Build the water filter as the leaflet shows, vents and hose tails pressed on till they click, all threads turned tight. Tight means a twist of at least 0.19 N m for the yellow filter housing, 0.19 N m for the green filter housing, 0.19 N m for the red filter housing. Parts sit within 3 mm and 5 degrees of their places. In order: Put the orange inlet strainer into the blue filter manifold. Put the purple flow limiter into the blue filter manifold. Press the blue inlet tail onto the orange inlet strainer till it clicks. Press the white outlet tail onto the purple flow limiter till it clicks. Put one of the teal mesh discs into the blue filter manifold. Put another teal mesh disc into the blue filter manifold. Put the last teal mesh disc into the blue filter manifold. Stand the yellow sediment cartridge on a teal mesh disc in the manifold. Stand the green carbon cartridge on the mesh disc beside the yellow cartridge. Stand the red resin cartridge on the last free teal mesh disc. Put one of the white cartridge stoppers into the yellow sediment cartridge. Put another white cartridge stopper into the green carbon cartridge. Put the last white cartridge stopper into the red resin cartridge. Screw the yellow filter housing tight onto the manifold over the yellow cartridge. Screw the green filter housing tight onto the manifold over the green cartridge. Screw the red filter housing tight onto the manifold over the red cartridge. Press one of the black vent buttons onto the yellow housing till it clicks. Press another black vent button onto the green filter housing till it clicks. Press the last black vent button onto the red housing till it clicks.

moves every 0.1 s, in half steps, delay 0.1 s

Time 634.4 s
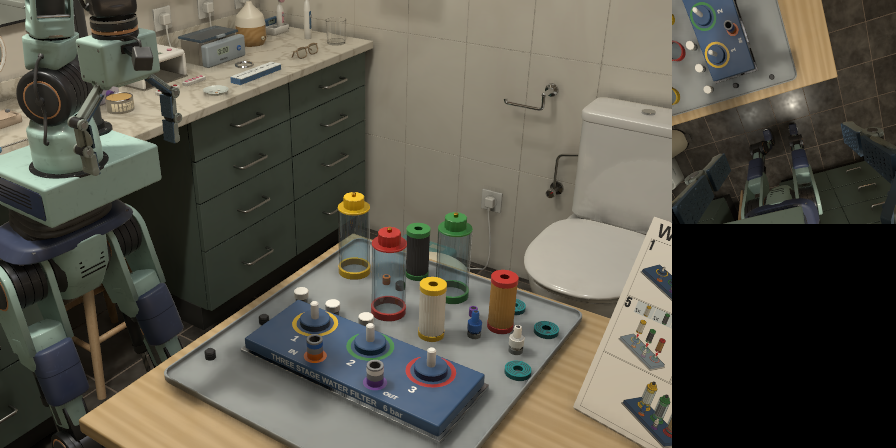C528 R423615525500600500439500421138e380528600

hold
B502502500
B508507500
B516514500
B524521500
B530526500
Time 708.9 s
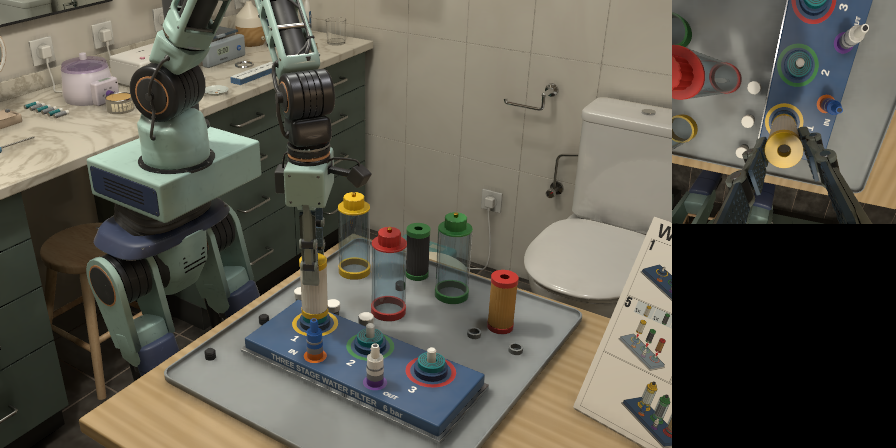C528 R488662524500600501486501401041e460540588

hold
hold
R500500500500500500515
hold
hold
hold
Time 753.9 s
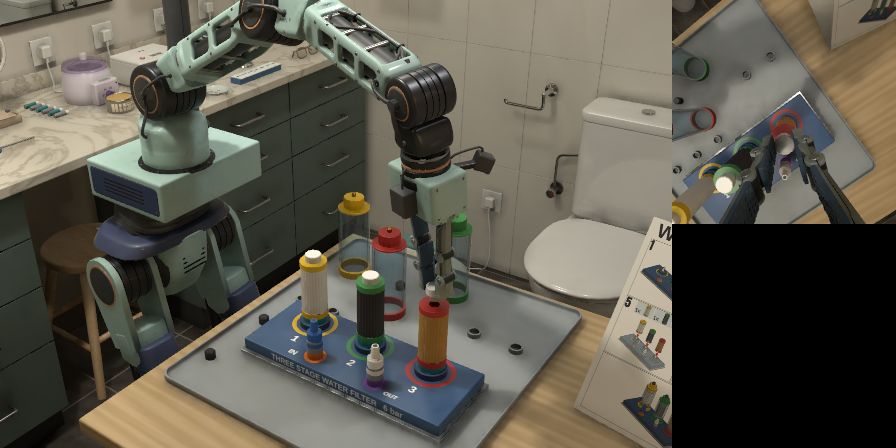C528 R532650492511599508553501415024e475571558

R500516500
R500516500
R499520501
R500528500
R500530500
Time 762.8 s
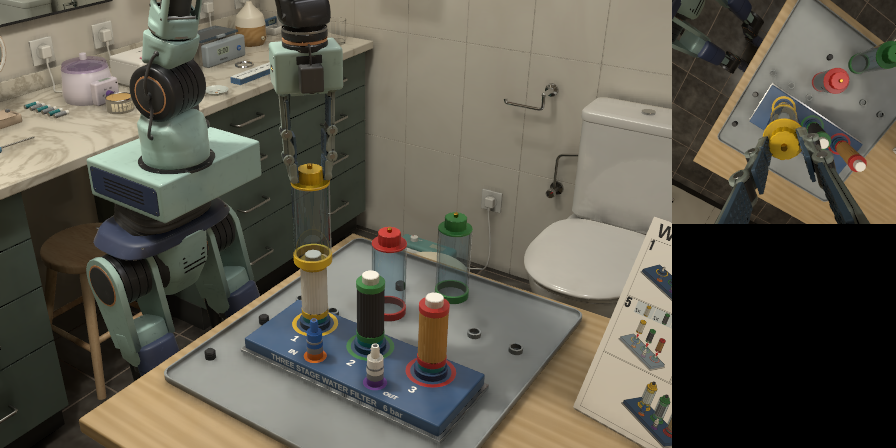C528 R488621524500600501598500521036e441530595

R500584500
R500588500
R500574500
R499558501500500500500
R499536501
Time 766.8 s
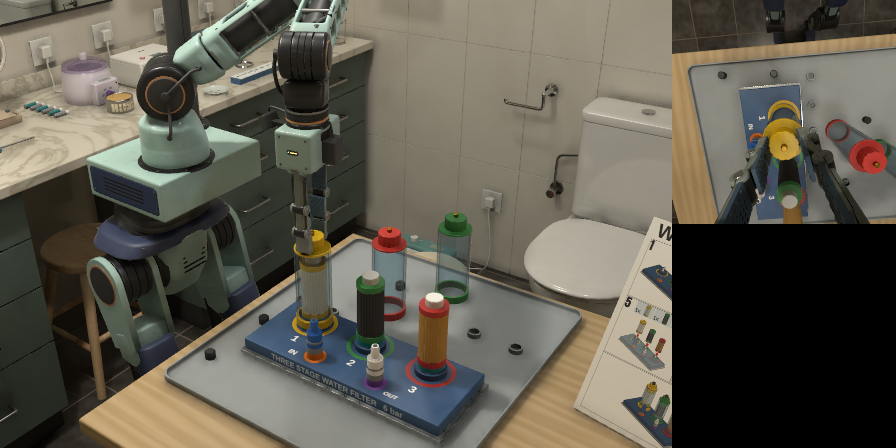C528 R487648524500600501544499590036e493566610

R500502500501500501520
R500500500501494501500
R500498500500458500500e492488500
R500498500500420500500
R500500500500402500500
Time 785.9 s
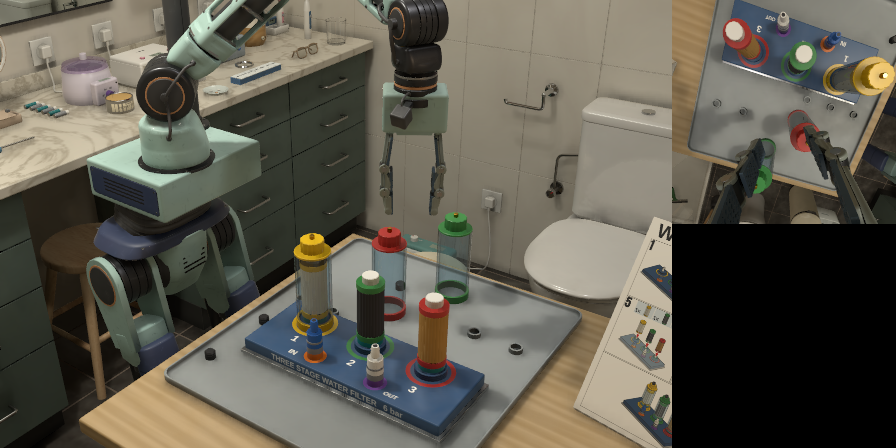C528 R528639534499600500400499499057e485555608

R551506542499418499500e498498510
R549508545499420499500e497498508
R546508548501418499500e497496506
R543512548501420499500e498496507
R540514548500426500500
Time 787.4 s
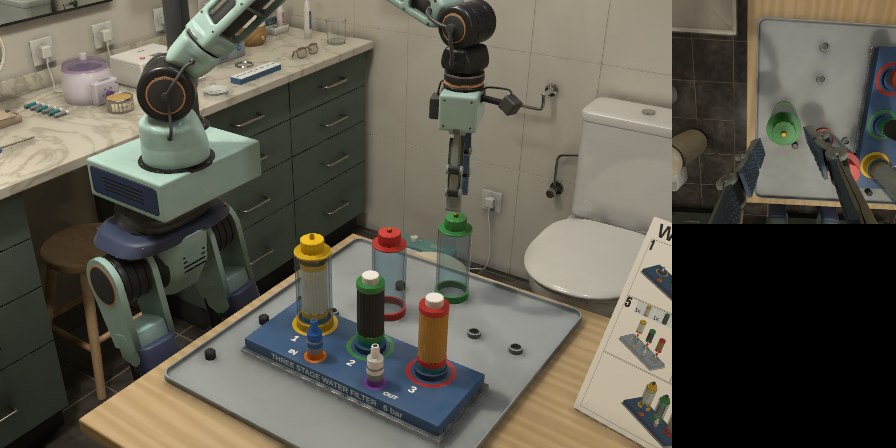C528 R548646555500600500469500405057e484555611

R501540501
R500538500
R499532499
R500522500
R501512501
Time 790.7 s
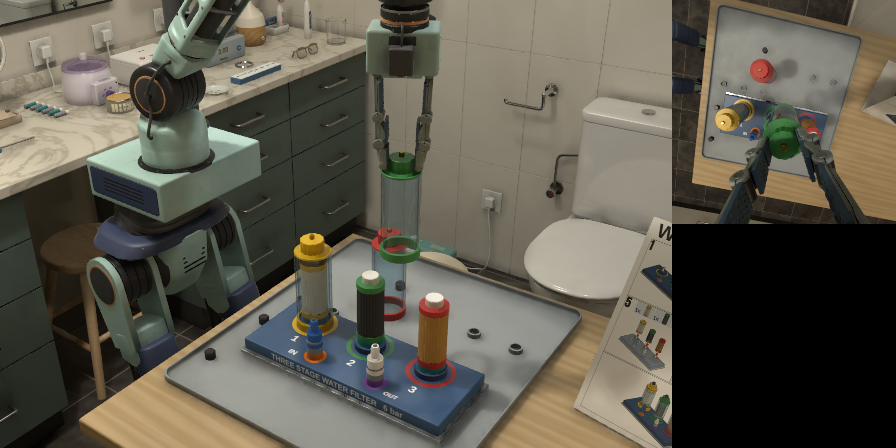C528 R519610511500600501600501491036e467547580

R455504482500456500500e475486499
R475518491499474501500
R489518497499488501500
R496510498
R499504499500500500500
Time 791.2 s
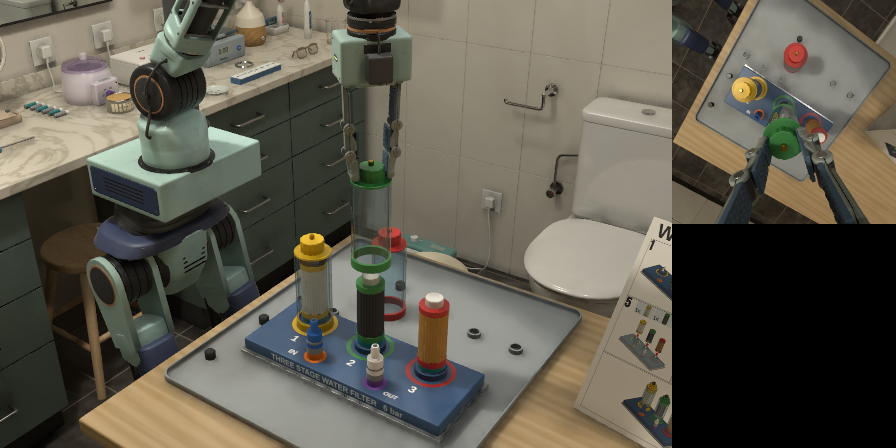C528 R510612508499600501598500521036e461543580

hold
hold
R501498501
hold
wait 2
R500510500
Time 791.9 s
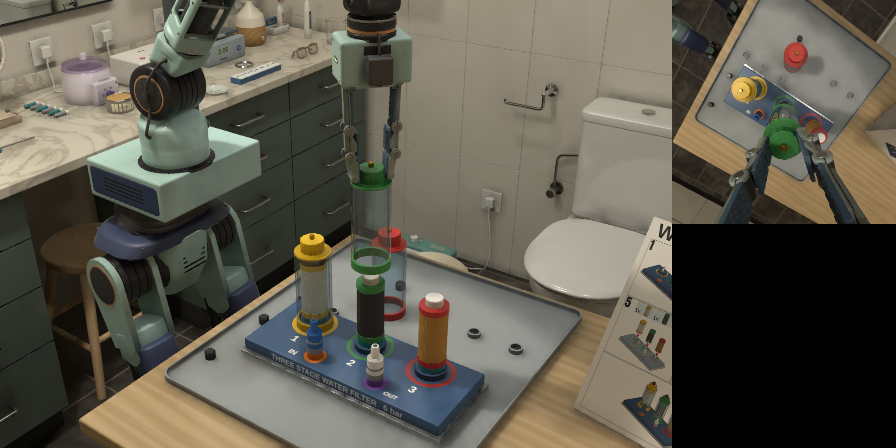C528 R510612508499600501598500521036e461543580

R499522501
R500536500
R500544500
R500560500
R500572500
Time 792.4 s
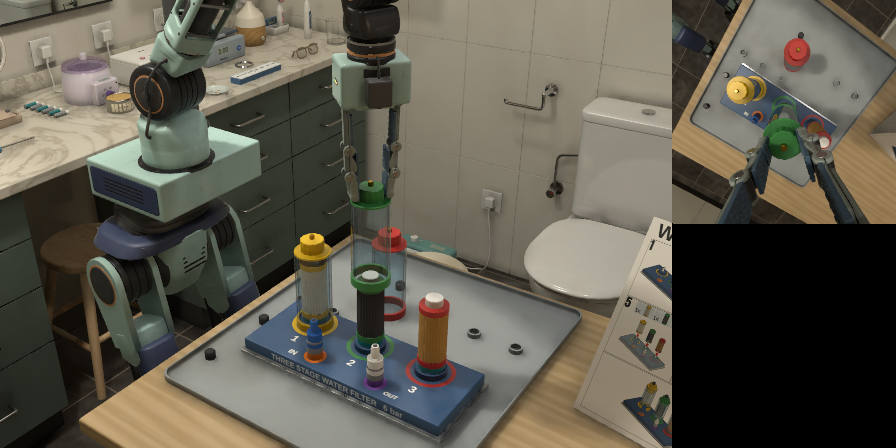C528 R510623508499600501598500521036e462544580

R500584500
R500586500e518516496
R499574501
R499558501
R500534500
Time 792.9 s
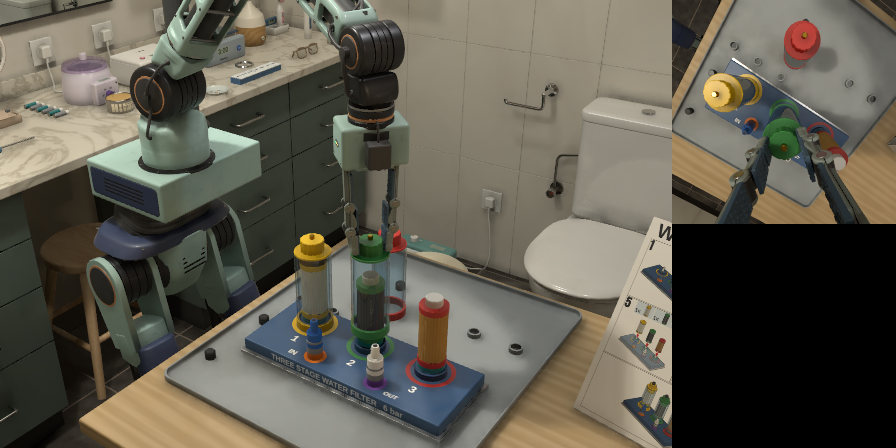C528 R510643508499600501598500521036e465547579

R500524500
R500514500
R500508500
hold
hold
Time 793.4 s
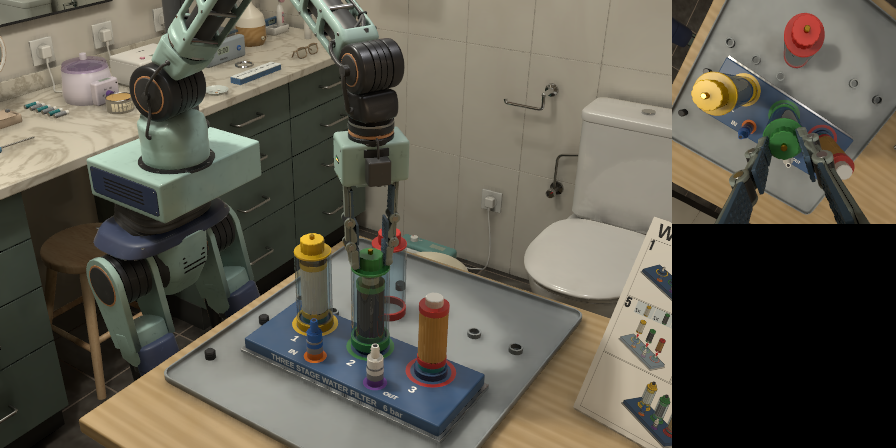C528 R510647508499600501598501521036e467548578

R500502500500544500500
R500502500500590500500
R500504500499610501500e528510518
R501504501500610500500
R501504501500610500500
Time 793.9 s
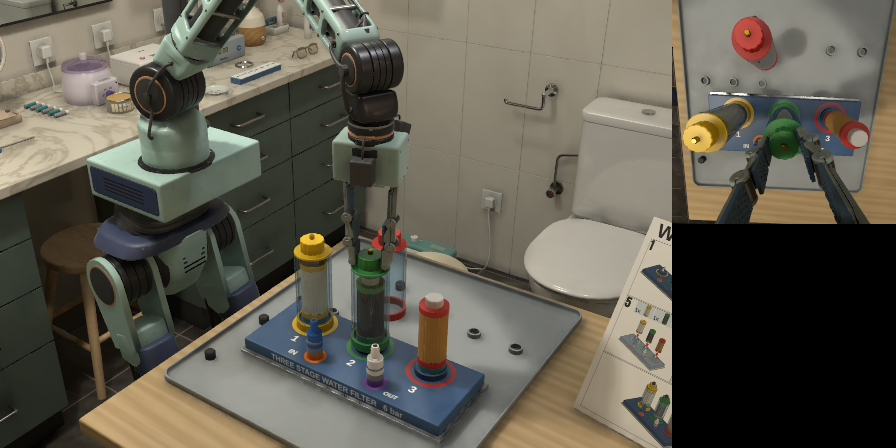C528 R510647508499600501591501459036e470549580

R501504501500610500500e528516518
R501504501500612500500
R501504501500612500500
R501504501501610501500
R501504501501608501500e529520516
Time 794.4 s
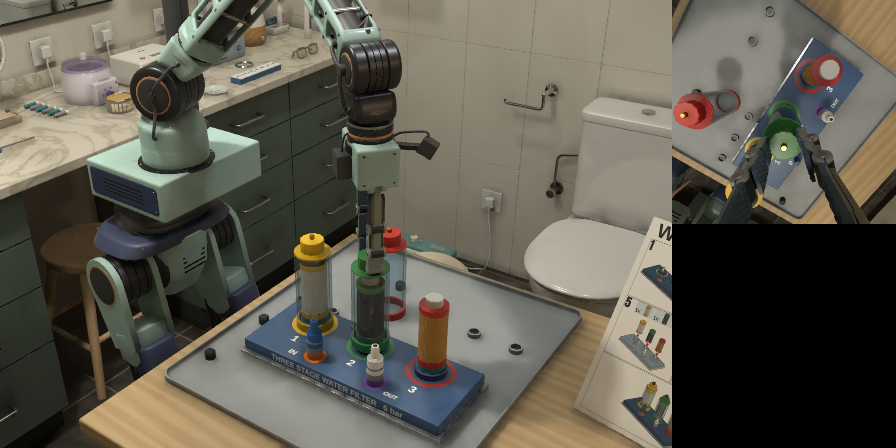C528 R510647508500600501512501401036e476552584

R501504501500610500500
R501504501500608500500
R501504501501610501500e529526513
R501504501500612500500
R501504501500610500500
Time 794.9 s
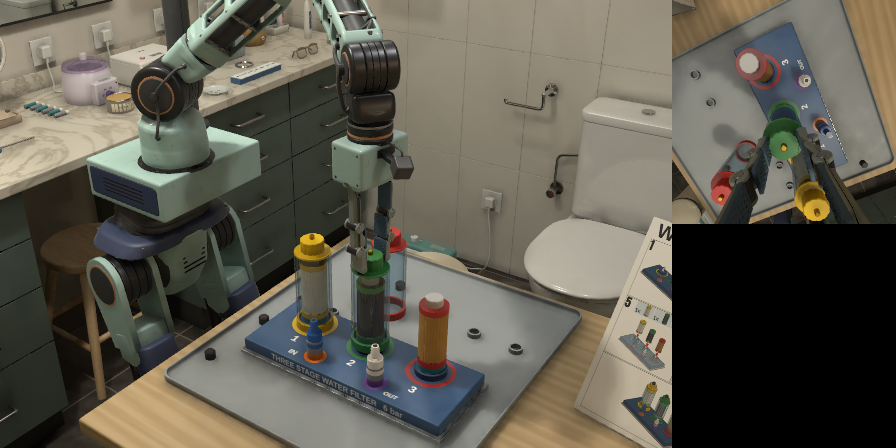C528 R510648508500600500422500438036e483557588

R500504500500610500500e528528512
R500504500500612500500
R500504500500610500500
R500504500500610500500e524530510
R501502501500610500500
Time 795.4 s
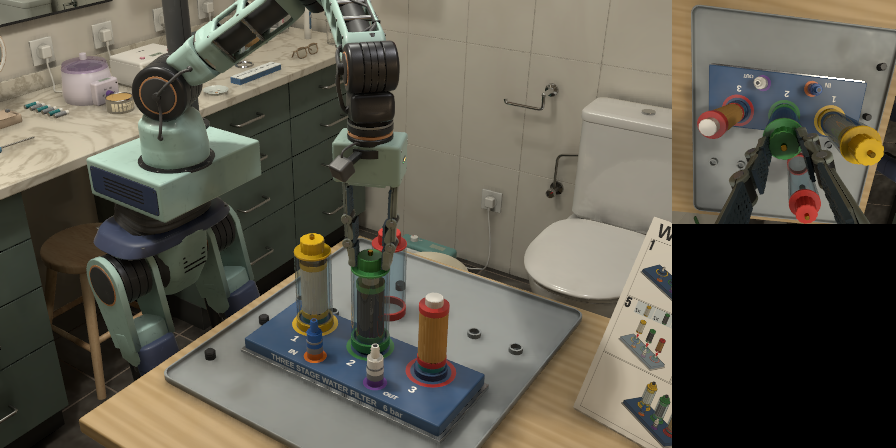C528 R510648508500600500406500535036e489564591

R500502500500610500500e524532510
R500502500500608500500
R500502500500610500500
R500502500500610500500e520532506
R500502500499610501500
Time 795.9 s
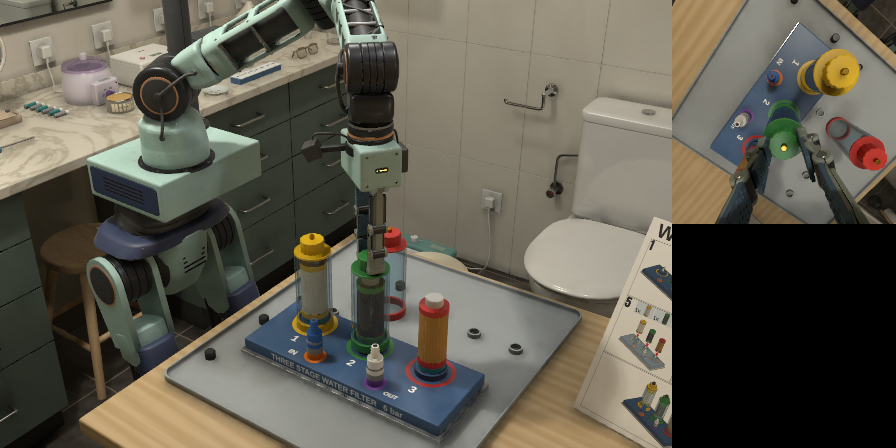C528 R510648508500600500482500598036e495571593

R500502500499600501500
R500502500500562500500
R500502500500524500500
hold
hold
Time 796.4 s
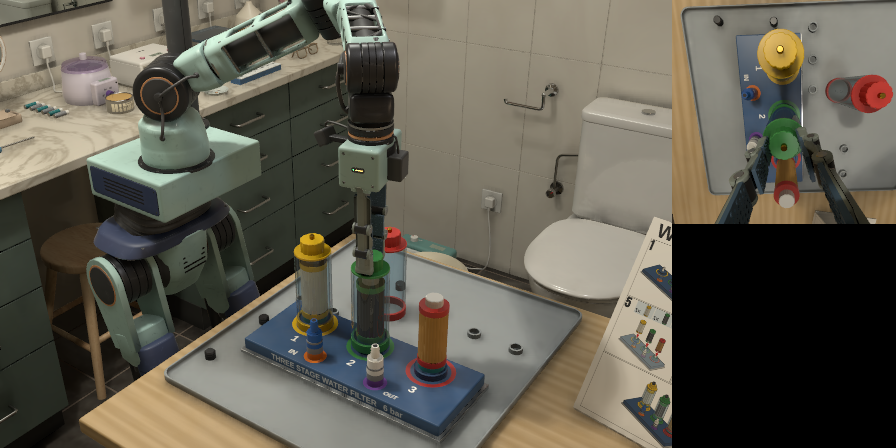C528 R510648508500600500540500592036e497576594

R500502500500500500521
R500500500500492500500
R500498500500458500500e499496501
R500498500500420500500
R500500500500402500500
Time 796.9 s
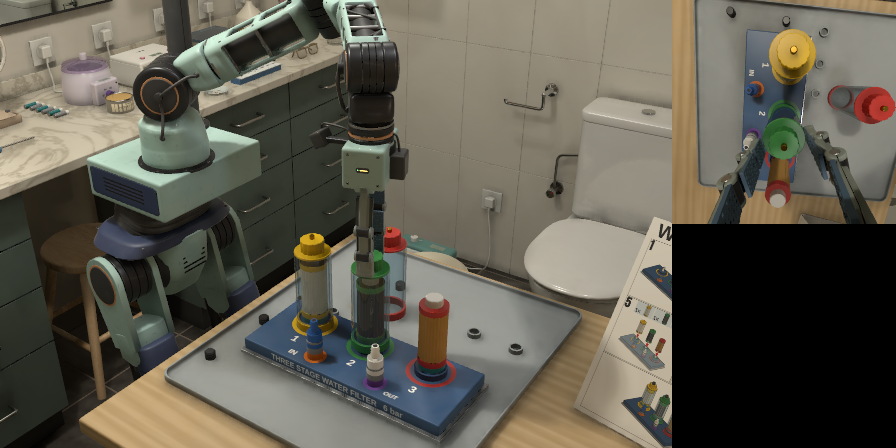C528 R510648508499600500520500598057e497576594

R500500500500396500500e483474497
R500498500500396500500
R501500499500398500500
R500500500500396500500e485476495
R500500500500398500500
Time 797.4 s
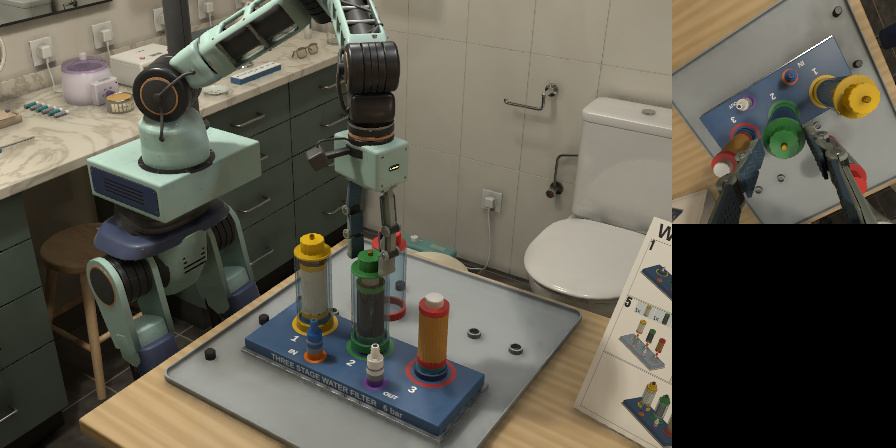C528 R510648508500600500431499572057e493568593

R501500501500398500500
R500500500500398500500e480476491
R500500500500398500500
R500500500500398500500
R499498499500398500500e479478490
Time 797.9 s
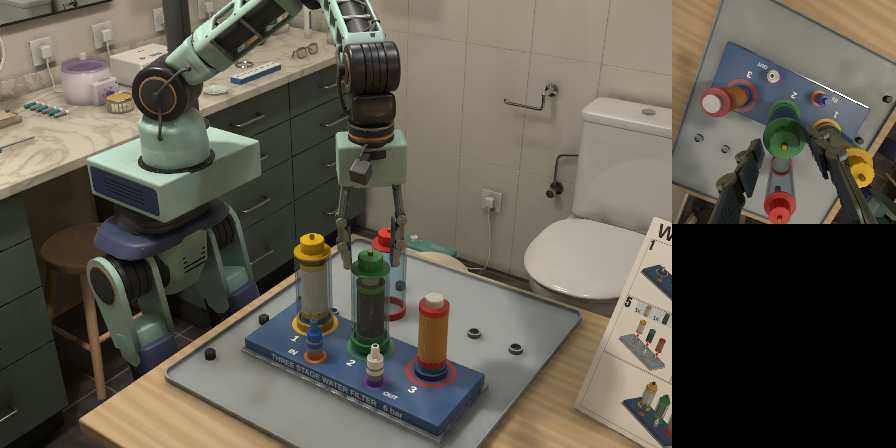C528 R510648508500600501401500484057e488562591

R500498500500398500500
R501500501500398500500
R500500500500396500500e478482488
R499500499500396500500
R500500500500398500500
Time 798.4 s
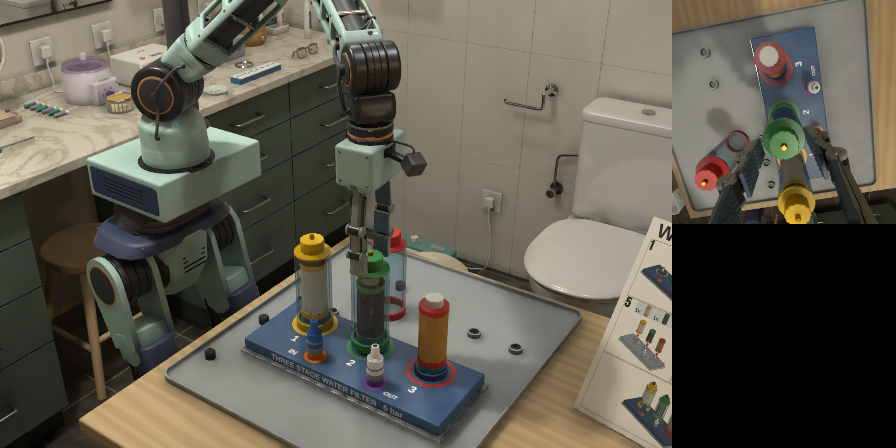C528 R510648508500600501456500410057e481556587

R500500500500398500500
R500500500500398500500e480488488
R500500500500398500500
R501500501500398500500
R500500500500398500500
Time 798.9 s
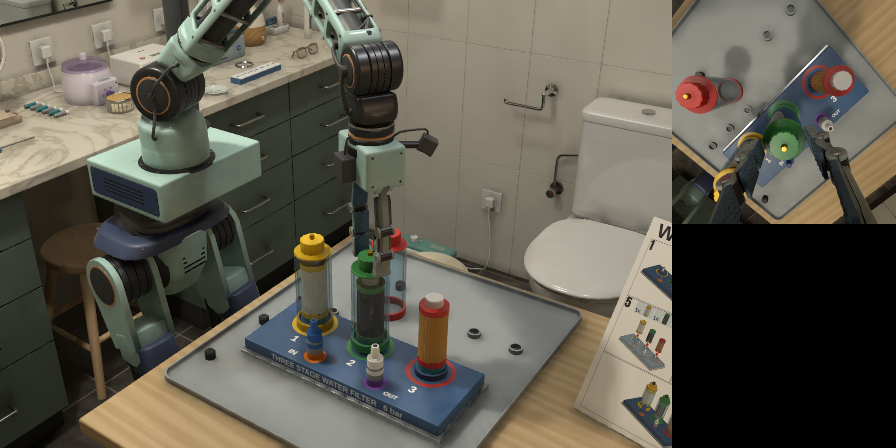C528 R510648508499600501549501413057e475552583

R500500500500406500472e483490488
R500500500500442500500
R501502501500486500500
R500502500500540500500
R500502500500582500500
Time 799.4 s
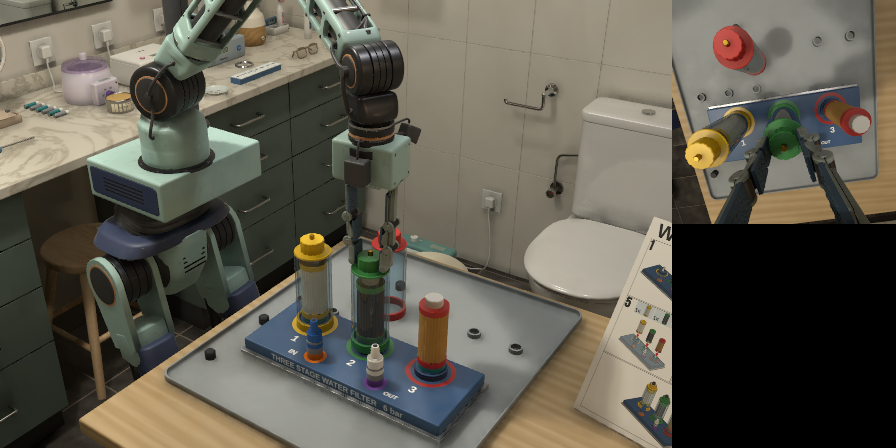C528 R510648508499600501581501441037e472550581

R500502500500600500500e524514516
R500502500500602500500
R500502500500602500500
R500502500500602500500e527516516
R500502500500604500500
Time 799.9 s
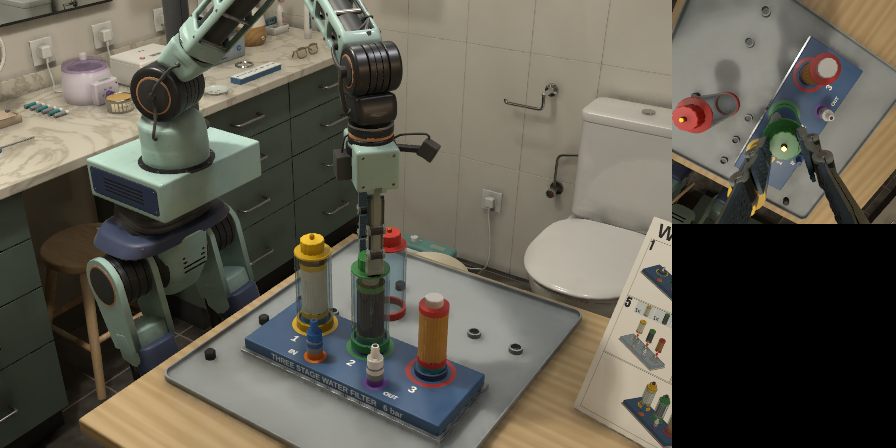C528 R510648508500600501508501400036e476553584

R500502500500602500500
R500502500500604500500
R500502500500602500500e528524515
R500502500500602500500
R501502501500602500500
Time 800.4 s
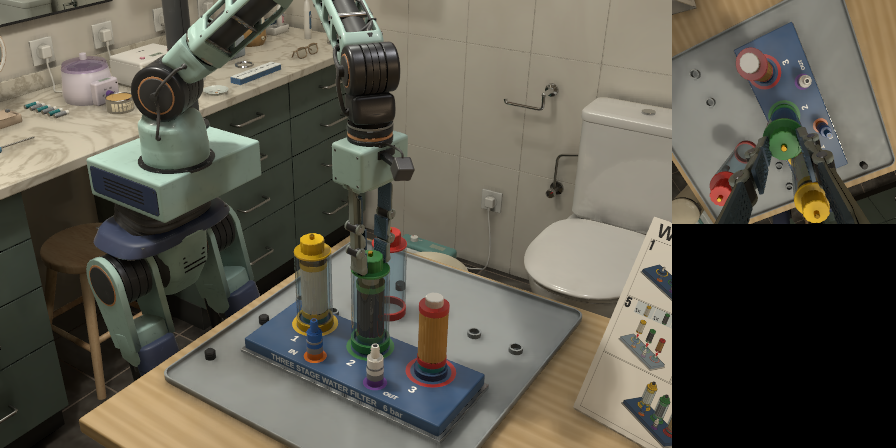C528 R510648508500600500417500444036e484559589

R501502501500602500500
R501504501500602500500e525528512
R501504501500602500500
R501504501500602500500
R501504501500602500500e524528508
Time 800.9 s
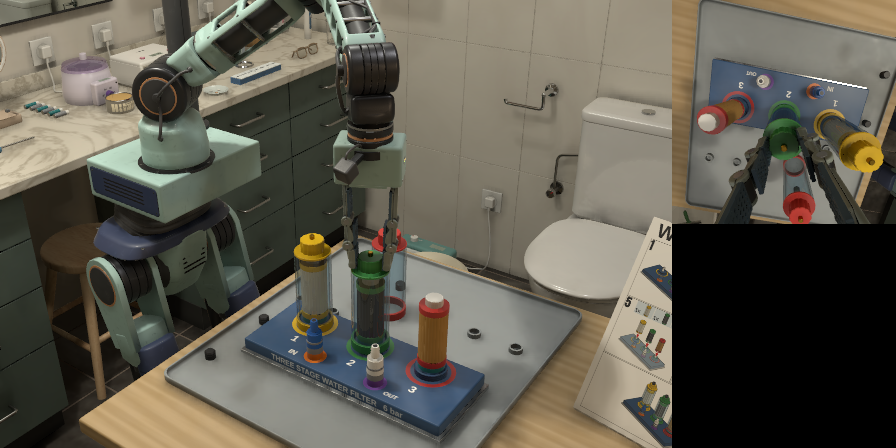C528 R510648508500600500404500527036e489564591

R501504501500602500500
R501504501500600500500
R501504501500602500500e520530506
R501504501500602500500
R501504501500602500500
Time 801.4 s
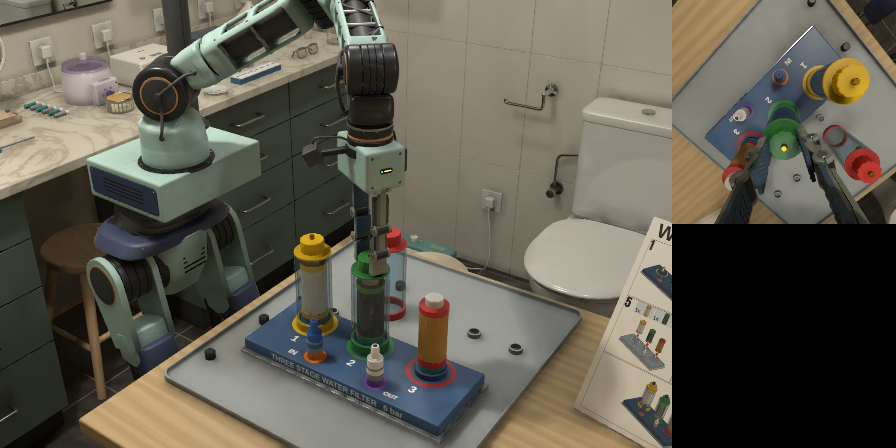C528 R510648508500600500476500597036e495572593

R501504501500602500500e517530503
R503504500500594500500
R503504500500560500500
R503504500500522500500
hold
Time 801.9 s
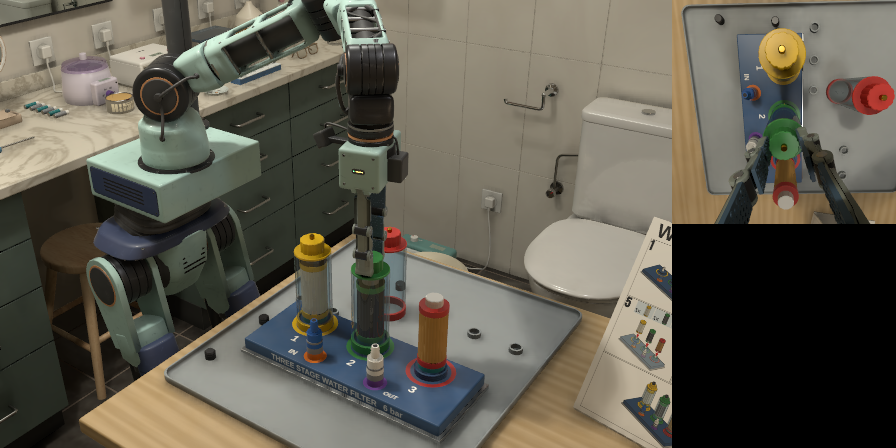C528 R510648508499600500539500592036e498577594

hold
R503502500500498500520
R503500500500492500500
R503500500500456500500
R503500500500418500500e492482497
R503500500500398500500
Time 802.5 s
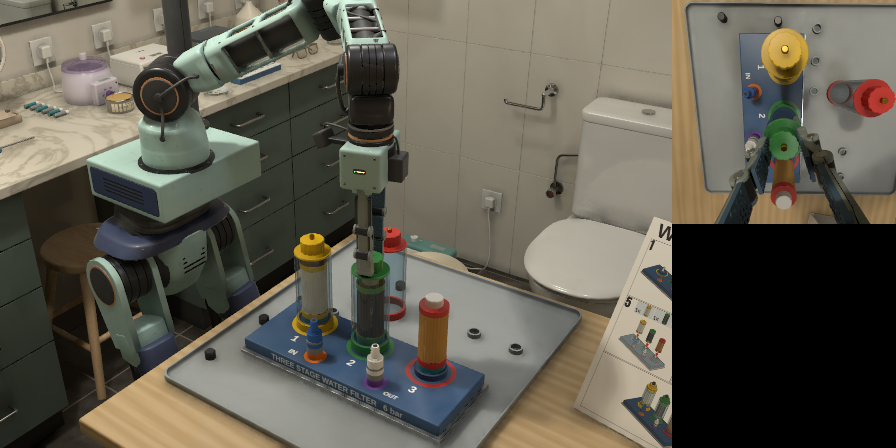C528 R510648508499600500520500598036e497575594

R501500501500394500500
R497498500500396500500e485476493
R499498499500398500500
R501500499500398500500
R500500500500398500500e482476493
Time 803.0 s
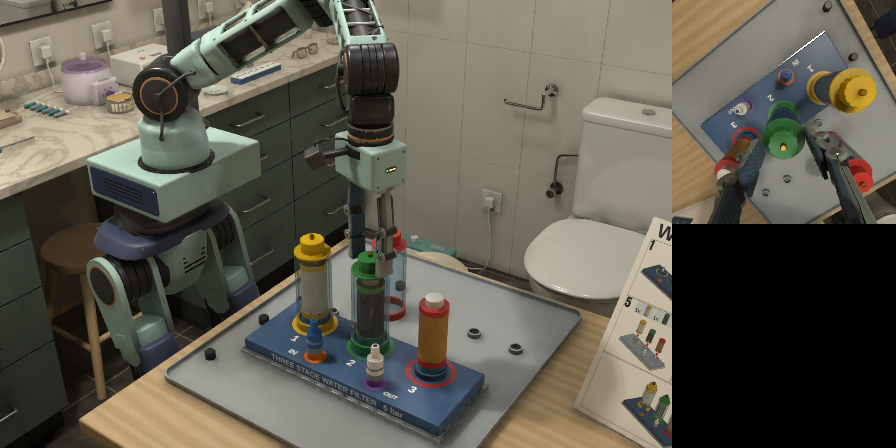C528 R510648508500600500438500578057e493569593

R499500499500396500500
R500500500500398500500
R500498500500400500500e480476491
R499500501500396500500
R500500500500398500500
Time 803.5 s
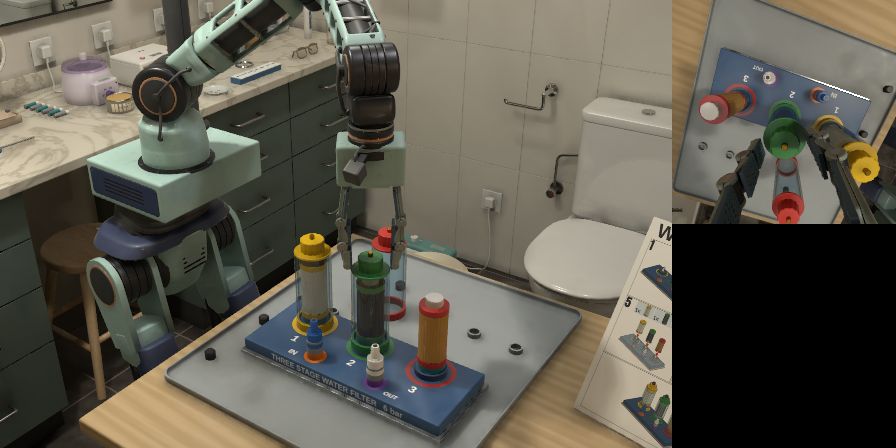C528 R510648508500600500401500485057e486561590

R500500500500398500500e479480490
R500500500500398500500
R501500501500398500500
R500498500500398500500e479482487
R500500500500398500500
